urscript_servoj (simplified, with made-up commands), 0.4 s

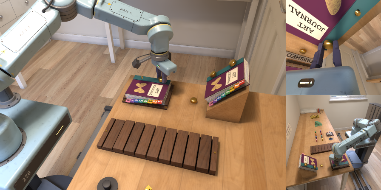R joints -78 66 -62 84 -96 -80 159, 473 432 57, 0 1 -100, -76 65 0, 23. Torso joints 495. Base. Camera 653 -278 611, -26 70 -66, 95 29 -6
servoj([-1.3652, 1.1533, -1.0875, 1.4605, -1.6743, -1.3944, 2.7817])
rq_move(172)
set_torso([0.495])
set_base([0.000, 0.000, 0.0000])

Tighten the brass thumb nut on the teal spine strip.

servoj([-1.3582, 1.1521, -1.0808, 1.4578, -1.6733, -1.4022, 2.7992])
rq_move(136)
set_base([0.000, 0.000, -0.0001])
